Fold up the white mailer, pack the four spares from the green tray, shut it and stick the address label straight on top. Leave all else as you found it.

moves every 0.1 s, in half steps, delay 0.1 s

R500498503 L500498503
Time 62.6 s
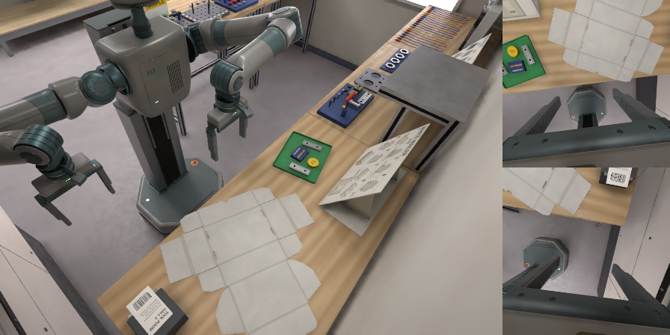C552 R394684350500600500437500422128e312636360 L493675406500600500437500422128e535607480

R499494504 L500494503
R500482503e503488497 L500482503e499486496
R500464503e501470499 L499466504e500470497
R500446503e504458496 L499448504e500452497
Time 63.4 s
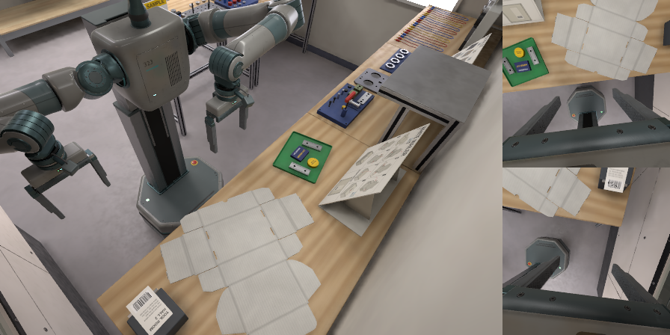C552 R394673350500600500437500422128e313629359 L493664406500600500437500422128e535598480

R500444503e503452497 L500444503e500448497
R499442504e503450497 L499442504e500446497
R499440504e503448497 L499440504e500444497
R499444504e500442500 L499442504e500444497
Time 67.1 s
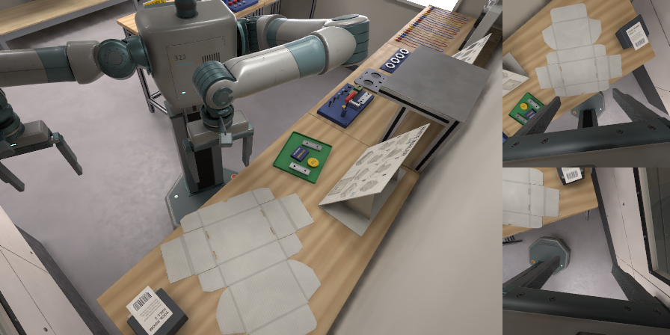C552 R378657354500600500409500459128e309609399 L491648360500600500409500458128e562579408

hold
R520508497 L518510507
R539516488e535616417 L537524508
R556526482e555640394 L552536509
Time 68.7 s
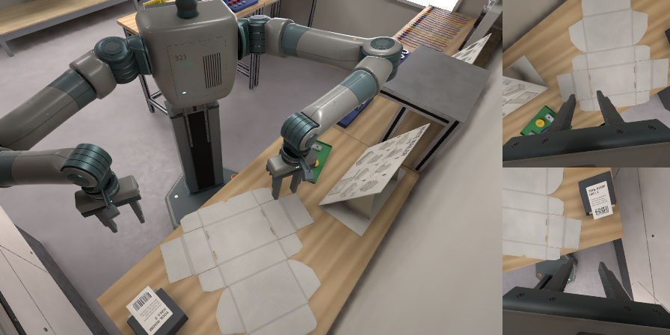C552 R430681334499600501409500458061e351635353 L540683365500600500409500458052e597602428

R638584444497500497485 L602630487500500500485
R626598444 L579640473
R612612444497500497487 L556646459499500499488e488586475
R591626443e572546489 L536644451e473584462
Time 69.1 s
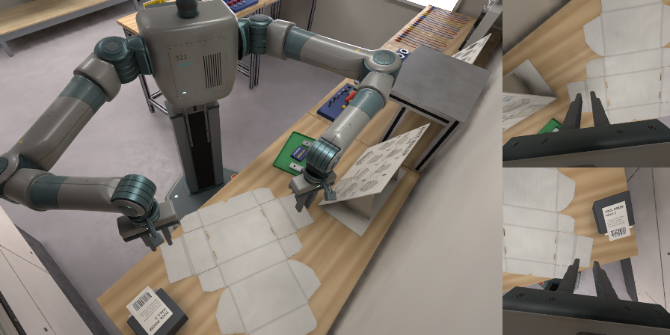C552 R452694325499600501409500458034e371642345 L557703364499600500409500458021e603615433

R571640444499500499479e582564496 L520632450499500499492
R551640447e569564503 L511600460
R539634454e561570509 L504560476
R525604466
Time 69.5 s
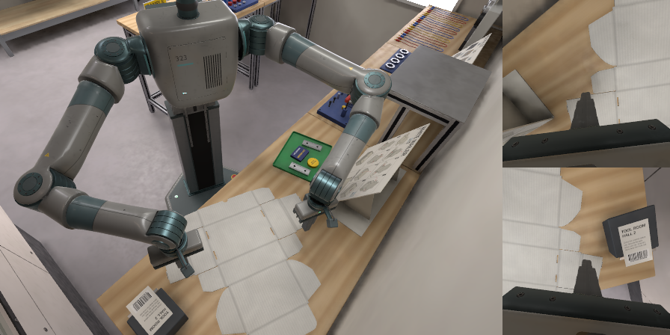C552 R466715315499600501409500458000e385650343 L562725356499600501409500458000e599628427

R512564481
hold
hold
hold
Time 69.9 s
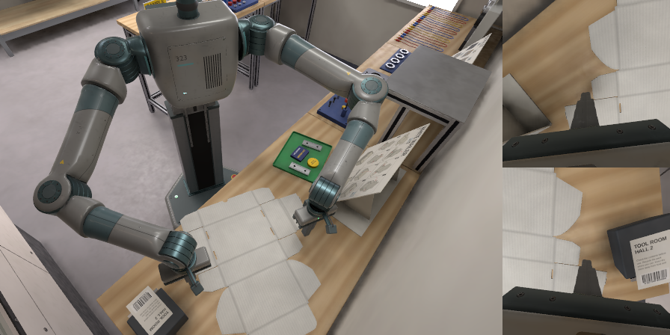C552 R469728311499600501409500458000e390657344 L563728355500600500409500458000e598630426

hold
hold
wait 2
R499496504 L499496504
L499494504
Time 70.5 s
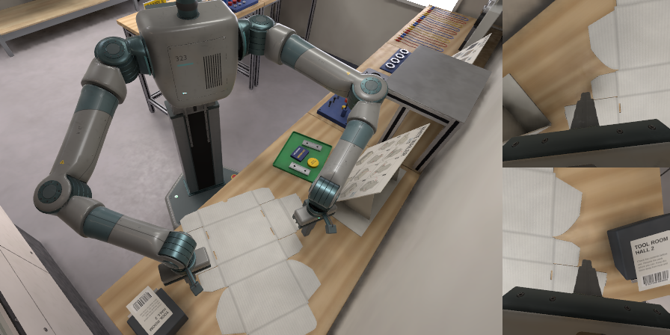C552 R469728311500600500409500458000e390657344 L562728355500600500409500458000e598630426

R499496504
hold
hold
R500502503 L500502503
R501520501 L500522503
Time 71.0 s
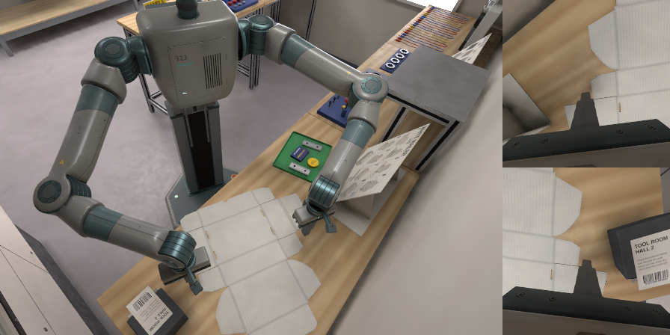C552 R469728311500600500409500458000e390657344 L562728355500600500409500458000e598629426

R503540503500498500500 L500542503
R503550503 L500552503
R503548503 L500550503499498499500
R500540503 L501540501
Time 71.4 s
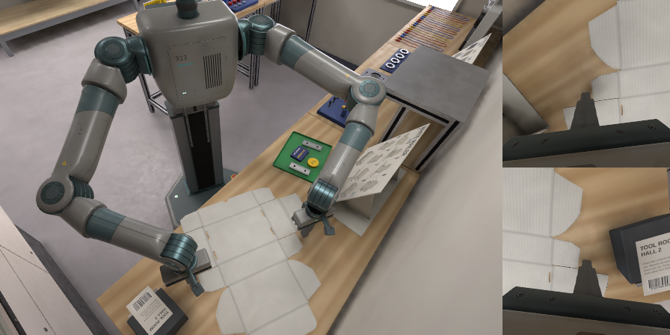C552 R469733311500600500410500457000e391659344 L562733355500600500409500458000e597633426

R499530501 L499532504
R499518501 L500518503
R499510501
hold
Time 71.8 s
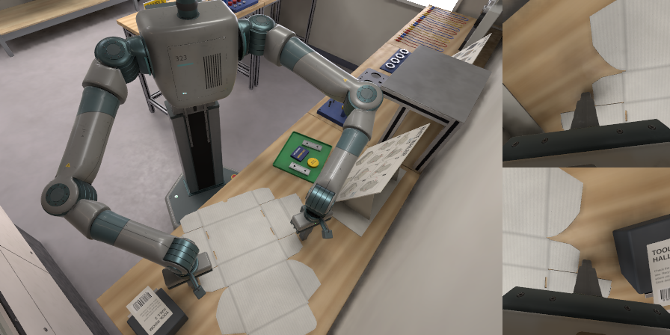C552 R469738311500600500410500457000e392661345 L562738355500600500410500457000e596636426

hold
R510504507 L490504496
R519500510 L480500492
R523492511500500500500 L479492490
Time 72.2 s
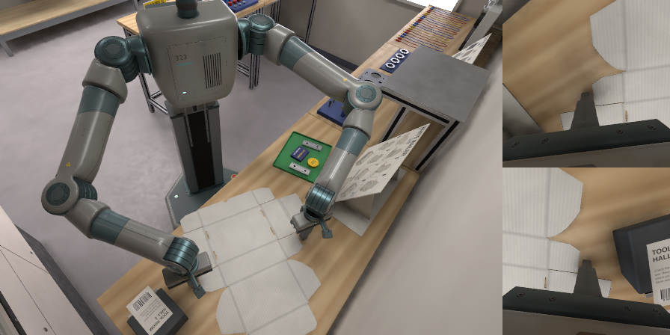C552 R469738311500600500410500457000e392662345 L562738355500600500410500457000e596636425

R519484510 L483484492
R510472507 L491472497
R510462510 L489462497
R514456511501500493500 L483456497497500506500
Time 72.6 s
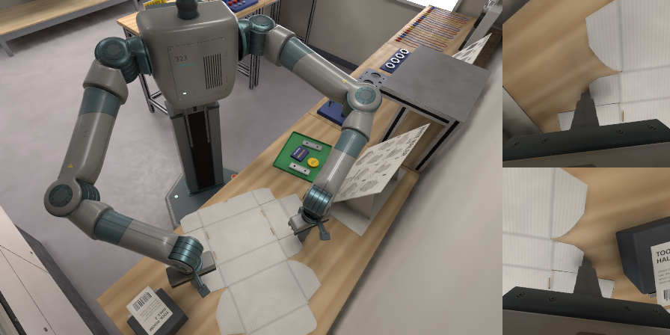C552 R472737312499600500410499457000e394661345 L561737354501600500410501457000e595635424

R520452514504500490500 L479452493496500510500
R529450517507500484500 L470450488493500516500
R539452521510498479500 L462452485490500521500
R548462525514498471500 L453462480486502529500
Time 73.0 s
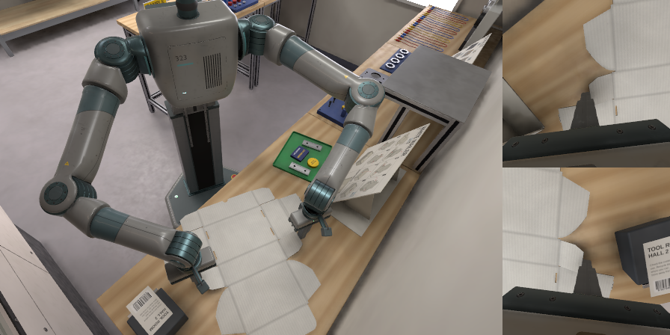C552 R473730313502600501409502458000e393658344 L559730353498600499410498457000e596632425

R554478527516498466500 L444476477482502536500
R563496533518500462500 L436494471482500538500
R564506531516500463500 L436506469482500536500e506540517
R567512534514500469500 L432512467484500531500
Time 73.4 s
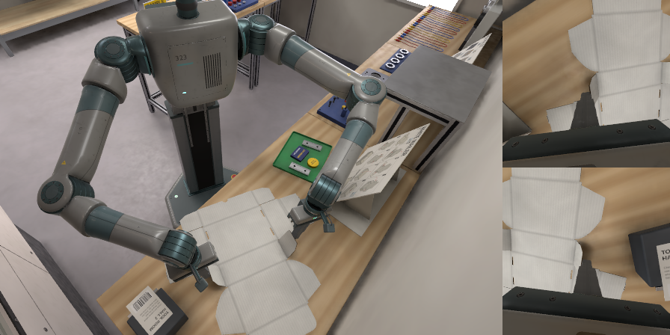C552 R481726316518598509412520458000e391660345 L551726350482598491411480458000e599634429

R567520534511500474500 L430520471488500524500
R564530534 L433530471
R559538532 L439538474
R558540529 L442540474
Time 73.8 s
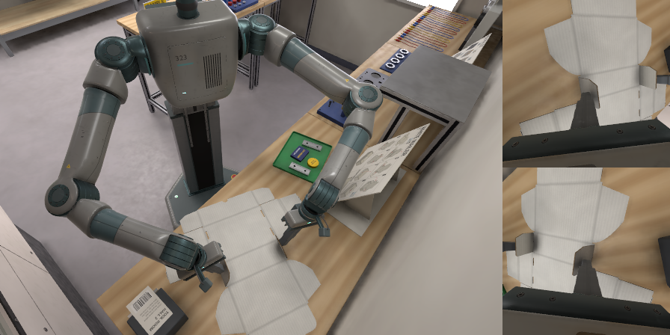C552 R492729321532593515416536460000e392665347 L540729344468593485415464460000e598640428

R554538527 L444538477499500501500
R541528523 L457528481
R520518514 L477518492
R496496501 L503496506
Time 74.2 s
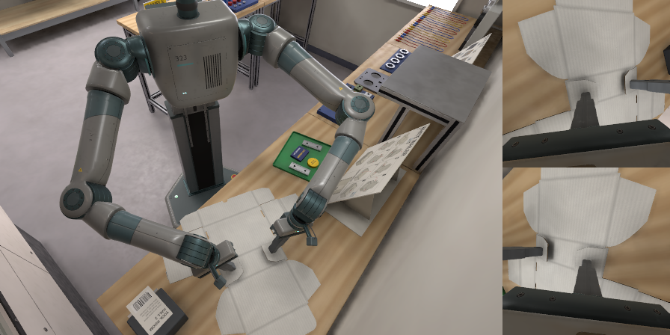C552 R500735325534593516416537460000e399669348 L532735340467593484416463460000e592645423

R474476492 L524476515
R453456480499500504500 L546456525501500496500
R439442471495500511500 L563442530505500489500
R427442469490500521500 L570442537510500479500
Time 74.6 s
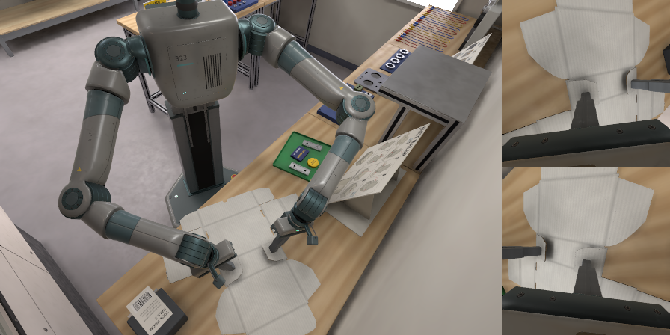C552 R498733324533593515416537460000e397668348 L534733341467593484416463460000e594644425

R417450467486500529500 L578450543514500471500e516432504
R409468479486500529500 L572470558514500471500
R401484496488500527511 L566486575514500474511
R387500519490500524500 L558500601512500476500
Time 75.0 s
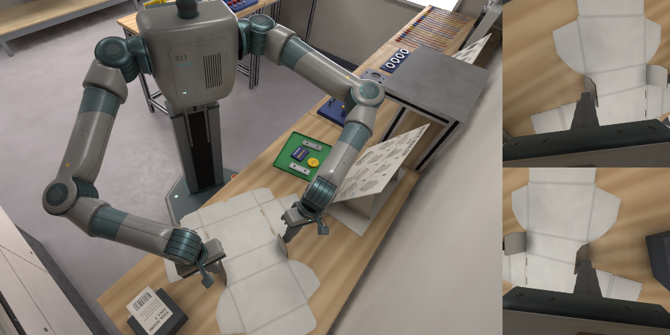C552 R486725319521597509412523458000e392660345 L546725347479597489412476459000e598634427

R375506535490500521538 L551506619511500477527
R369512552492500520500e408500523 L542512635510500481500
R374518561492500517540 L531518638510500484540
R396532558495500514540 L520532620507500487540
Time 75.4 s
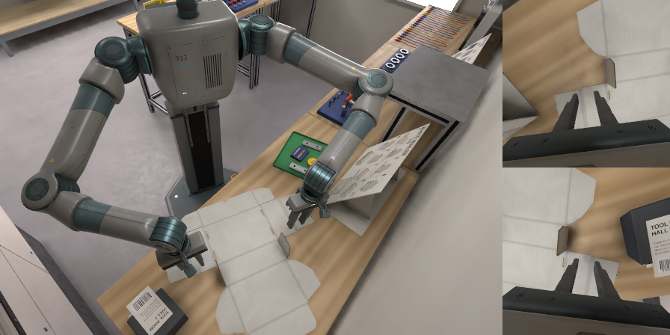C552 R467726323509599504410510457038e379658347 L555726364491599495410490458039e604629435

R423540548496500510533 L513540590506500491532
R454534530 L508536555
R476520516 L503522528
R490508507
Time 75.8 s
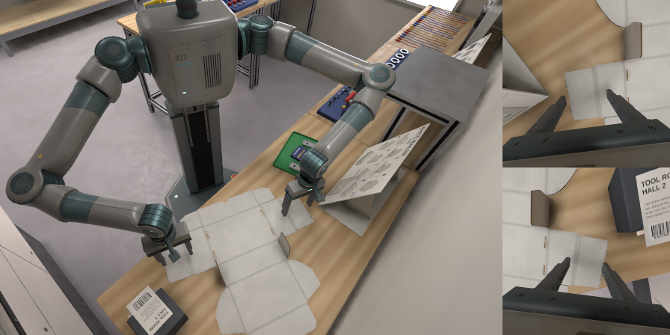C552 R453731331503600501410503457078e368659351 L557731380497600498410496457100e609631443

hold
hold
hold
hold
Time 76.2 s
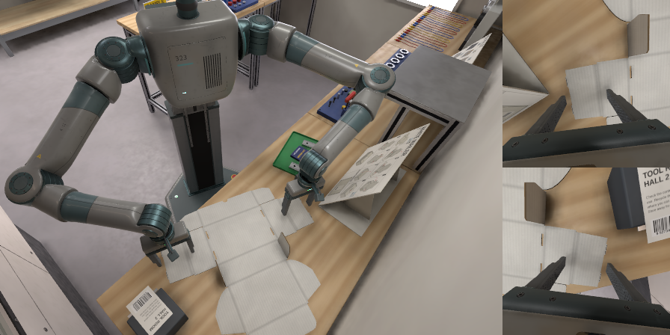C552 R452732332503600501410503457100e367660351 L558732382497600499410497457100e609631443

hold
R499516501 L499514501
R499530501 L499528501
R499536504501500501500 L499534501
R501530504 L497528500
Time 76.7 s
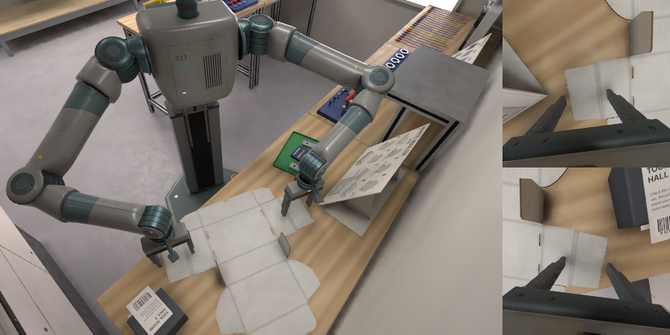C552 R452735332503600501410503457100e367661352 L558735382497600499410497457100e609632443

R506518506 L491518497
R511506508 L487508496
R516502510 L483500495
R516500510 L483500495500500500500
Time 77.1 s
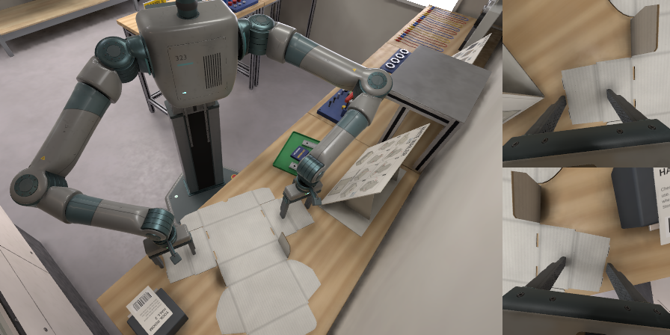C552 R453738332502600501410503457100e368662352 L557738381498600499410497457100e608635442

R513498507 L487498496
R509494506 L490494496e494494489
R507490504 L490490496
R507484504 L490484496
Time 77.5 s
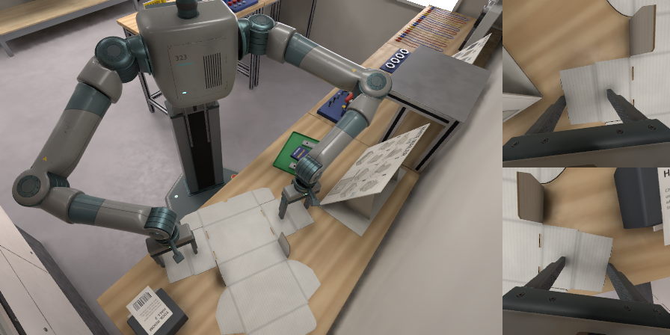C552 R454738333501600501409502458102e370663352 L556738381498600499410498457102e607634440

R509476506 L489474497
R510468507501500496500 L487468499496500504500
R513458510504500490500 L484458496494500509500
R517450511507500484500 L482452493493500516500
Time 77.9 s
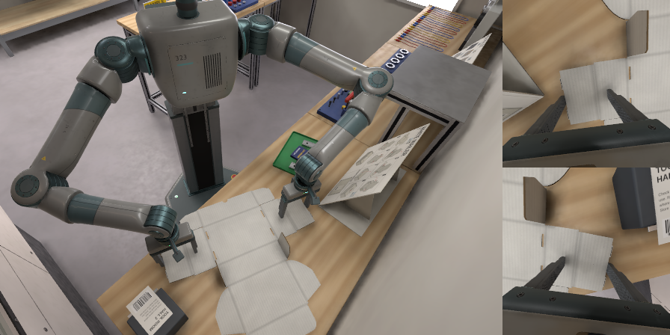C552 R454734333501600501409502458102e370661351 L555734381499600499410498457102e607632440

R524442515510498476500 L476442490489500523500
R531436516514498469500 L469436486485500530500
R539440521515498464500 L460438484482500536500
R544448523516500463500 L454446481482500536500
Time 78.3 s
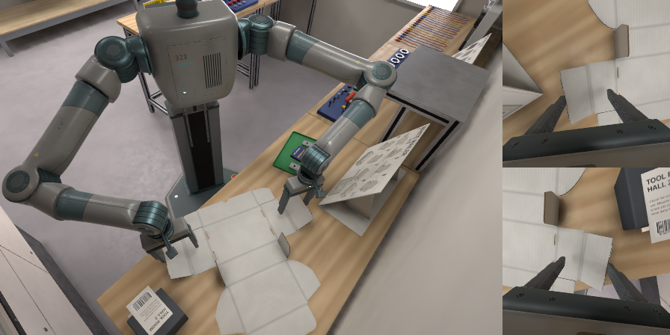C552 R456726334512599506410513458102e366658351 L553726379488599494411487457102e610630445

R550462526515500467500 L449460478484502534500
R554474527514500471500 L444474477486500529500
R556482529514498474500 L444482477488500527500e503514508
R548490525511498477500 L453490480489500523500
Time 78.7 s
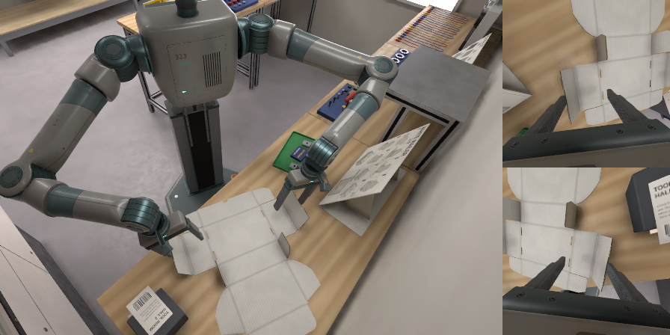C552 R462718337526596511413528459101e363657352 L547718376475596487413471459101e613629450

R514510508504498493500 L486510495499500507500
R476530490495500514500 L523530514507500487500
R447546477488500530500 L551546527515500470500
R435552478484500537500 L560552539518500462500
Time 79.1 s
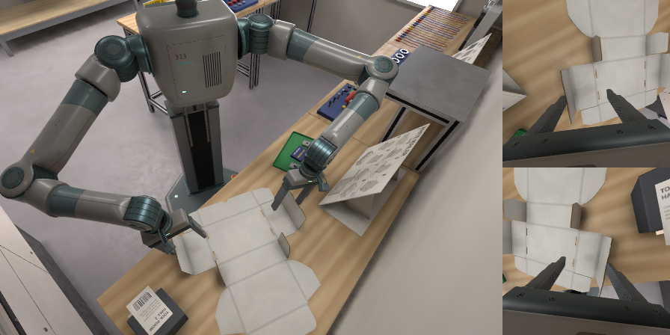C552 R463718337524596511413526459101e364657352 L546718376476596488413473459100e612628449

R428540514484500534500 L535542567518500464500
R425524561485500527481 L502524599514500471481
R428514600488500521500 L468514619510500479500e500494497
R440518620492500514460 L447518621507500484460
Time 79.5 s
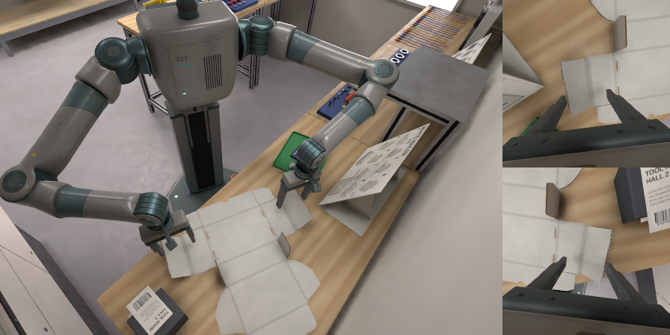C552 R452725340506600503410506458082e365657351 L551725387494600498410494457084e611628446

R465540611496500510460 L437540597504500490460
R487558591500500506460 L437560567503500494460
R500552561500500503460 L454554539501500499460
hold
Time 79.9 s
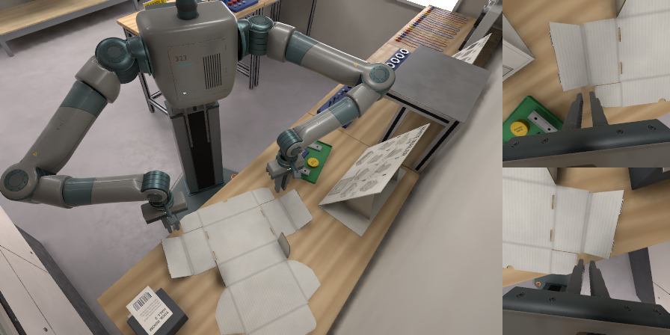C552 R446731357500600500410500457001e361662355 L541731402500600500410500457004e609631443

hold
R500502508
L497500506
hold
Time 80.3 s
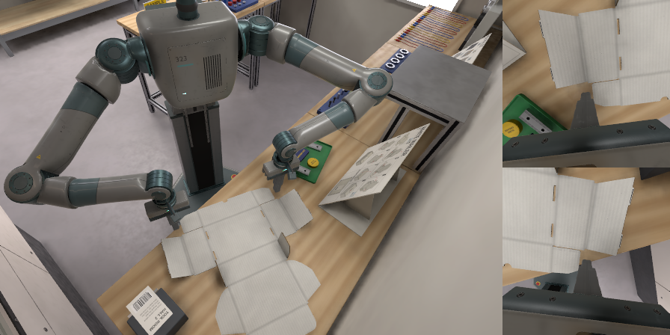C552 R447734359500600500409500457000e362664355 L539734403500600499410500457000e608634442

hold
hold
hold
R500500500 L501500501
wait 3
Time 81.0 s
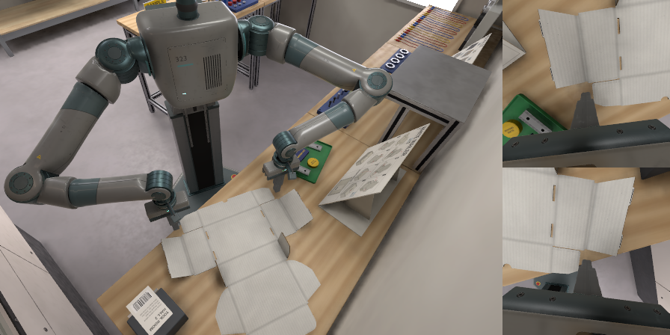C552 R447734359500600500409500458000e362664356 L540734403500600500410500457000e608634442

hold
R500510503 L499512501
R500520503 L499522501
R501526501 L497528500
R504524504 L496524499
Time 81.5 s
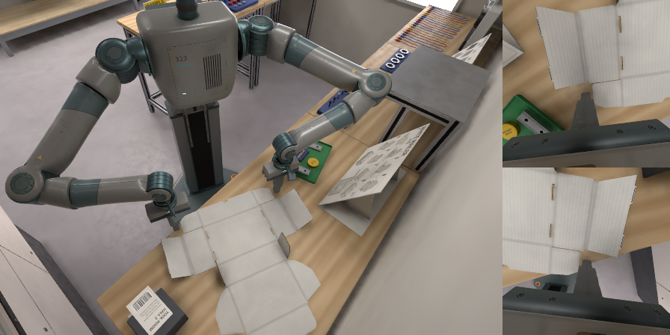C552 R447736359500600500409500458000e362665356 L539736403500600500410500457000e608635442

R510516507 L490516496
R516506510 L483506495
R516492510 L483494495500500500500
R510484507 L487486496
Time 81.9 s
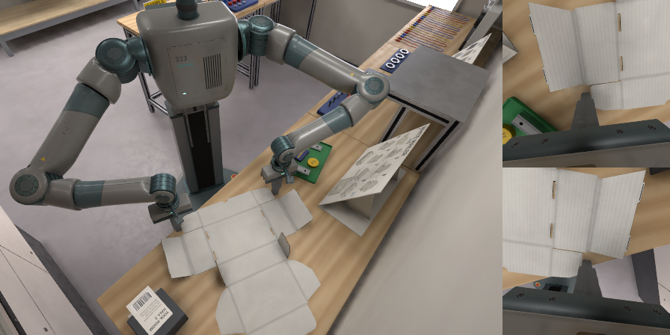C552 R448738360500600500410500457000e363667356 L538738402500600500410500457000e607638440

R509474506 L490474496
R510466507 L487464496
R516460510503498494500 L483458495497502506500
R521454512504498490500 L479454493496502510500
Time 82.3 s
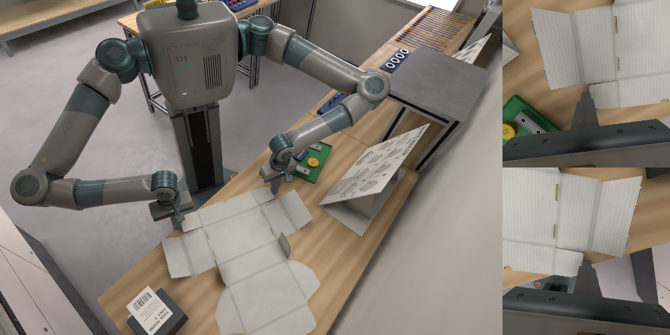C552 R449735360499600499409499458000e365666355 L537735402501600500410501457000e606636439

R530452518507500484500 L470452488493500516500
R539452521510500479500 L463452484490500521500
R548464525515500470500 L453464480485500530500
R554478527518498464500 L446478475482500536500e520508539
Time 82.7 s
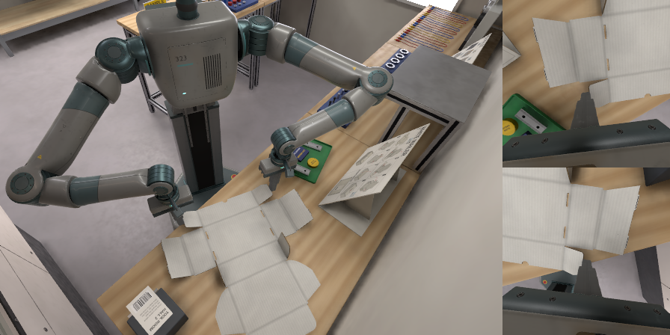C552 R452727362506600503410506458000e364663354 L534727400494600497410494457000e607633440

R563496533518500462500 L436494471482500538500e516526535
R564504531516500463500 L434504470482500536500e510534527
R567512534514500469500 L430512469484500531500
R567522534511500474500 L430522469486500526500
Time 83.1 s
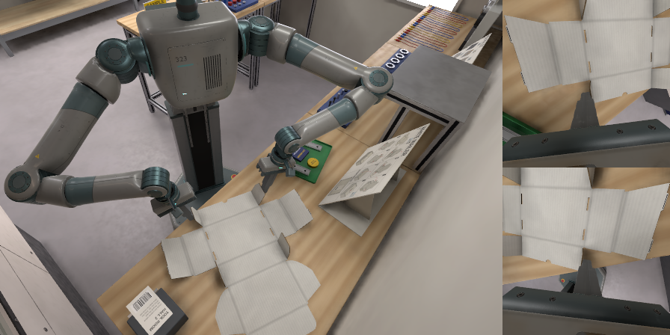C552 R462726366525596512413528459000e361665356 L524726395475596488413473459000e610635445

R564532534 L434532470
R560538530 L440540473
R558540529 L442540474
R554536527501500499500 L444536477
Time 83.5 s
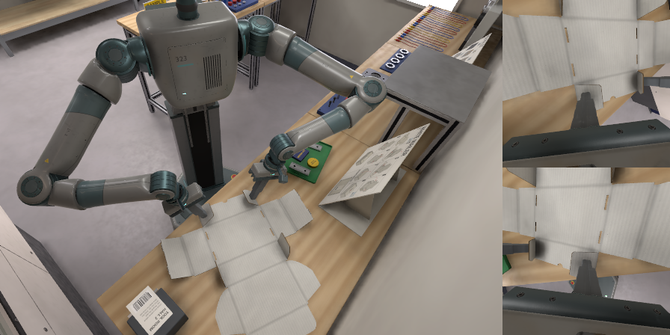C552 R472731371533593516416536460000e364671358 L514731391467593484416463461000e607643443

R543528522 L457528484
R523518514 L477518492
R496498501 L503496506
R474478492 L524478515
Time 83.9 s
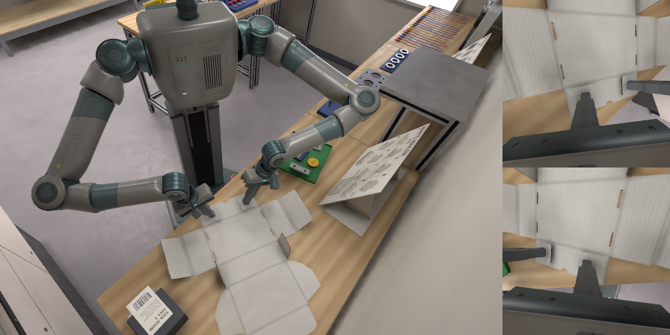C552 R478735374533593516416537460000e371676358 L508735388467593484416464460000e602648437

R454458481499500504500 L544458523503500497500
R439442471495500511500 L560442530505500489500e530436526
R427442469489500520500 L571442536510500479500e521426512
R422450466486504529500 L578450534514496471500e514430503
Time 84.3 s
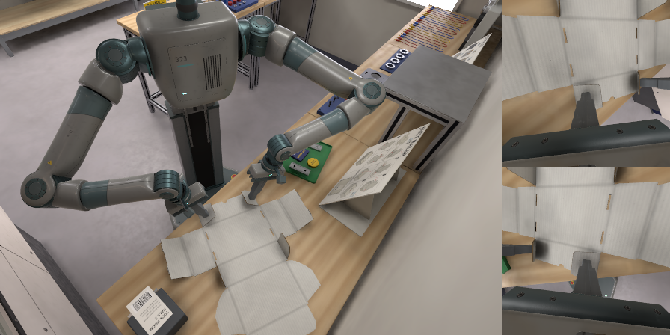C552 R471729370530594514415534460000e367672357 L515729391470594486415466460000e606643441

R435466478492518528500 L576466504517478477500e506444494
R452480492499536524500 L570478471518458487500
R469488503503550517500 L560486441518440495500
R476494510504558515500 L545486427517430500500
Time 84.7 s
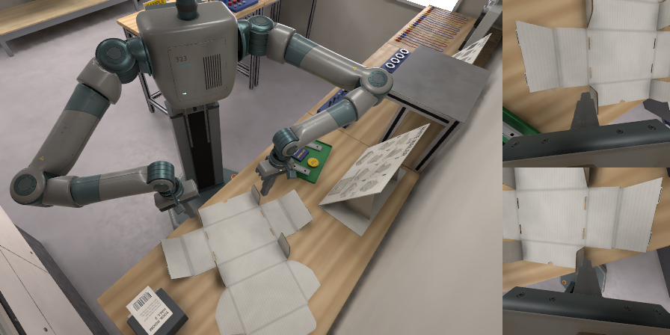C552 R461724367518598508407520469000e365666355 L527724391481598491418479446000e608634441

R479496516504562513500 L527486426516426504500
R479500522506562511500 L509482428514424505510
R482504524504562510500 L492482431513424507509
R483506526506562508500 L479480432511424508510
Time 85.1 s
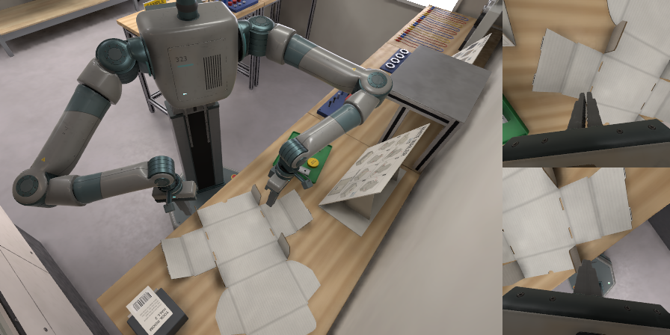C552 R458724369514599506401513502000e365667355 L531722379483598493447485417009e606633438

R483508529504562507500 L468486435510424510500e467508454
R486510531504562507500 L459494438511424511516e462508450
R486512534503562506500 L447508440510424513500e458518448
R489514534503564506500 L437520442512424514529e452536448
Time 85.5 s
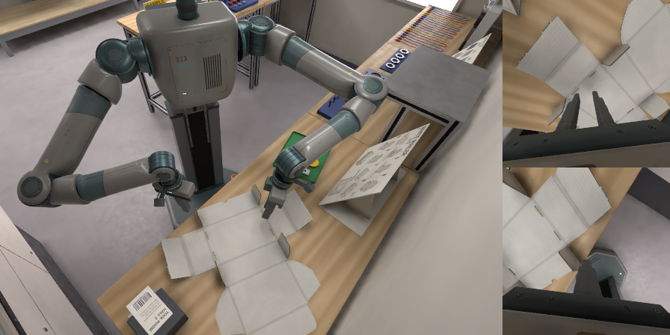C552 R456725374511599504407509536000e365671357 L526720368481598492486489401032e601634431

R492514534503564506500 L427532443510424515500e448548450
R499516533503564506500 L426544447510426515534e447552451
R506518531503562506500 L437562459509440514500
R517522528503562503500 L451576470507456510516
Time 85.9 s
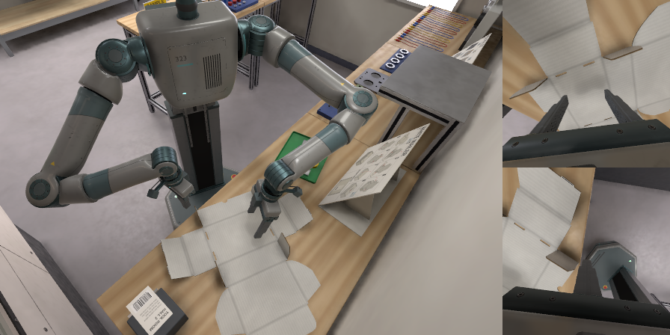C552 R454728379509600502425505566000e367676360 L515726359477597490528497404094e593640422

R530526524503562503500 L471578483503474506500
R537528522501560501500e548538511 L487568493500486503500
R531522516500544503500e540522502 L494546500
hold
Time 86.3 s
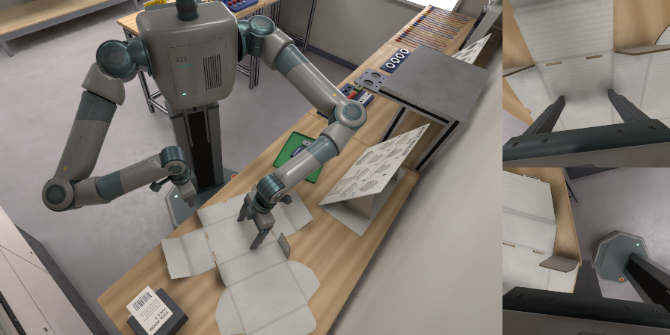C552 R459732382508600501451503587000e372684362 L510737356476596488542500409106e587649419

hold
R503502500
hold
hold
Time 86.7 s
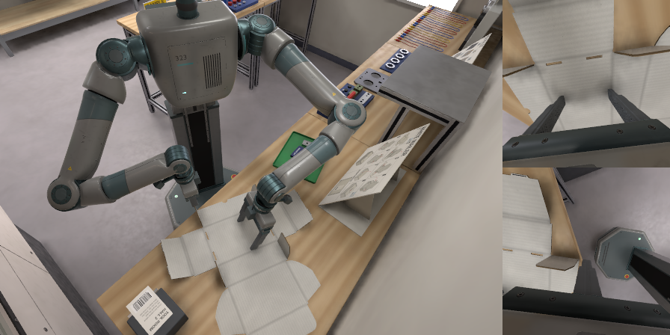C552 R460733383507600500457503590000e376685362 L510737356475596488543500410106e587649419

R501500490
R503500480
R504488476499500499500
R507472479
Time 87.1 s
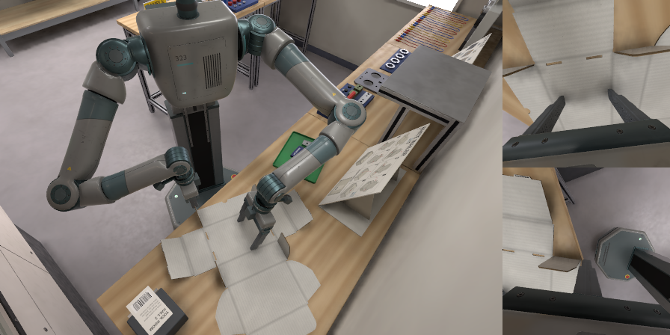C552 R461734381507600500457503590000e375684362 L510737356475596488543500410106e587649419

R508458480e508466472
R511452480e514450460
R515448473499500499500e516448460
R518448464
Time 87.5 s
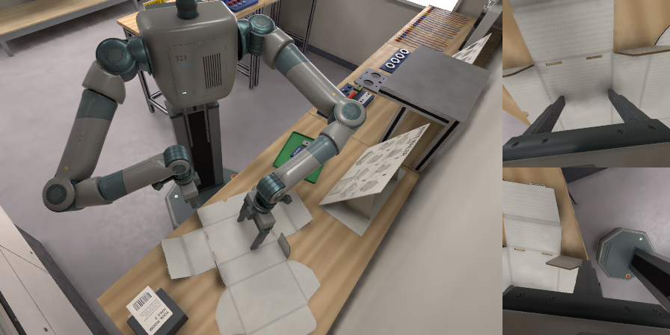C552 R462728378508600500457504590000e376680358 L510737356475596488543500410106e587649419

R523448453
R529452444e521450467
R533460437497500497500e519442466
R534470433e518446470
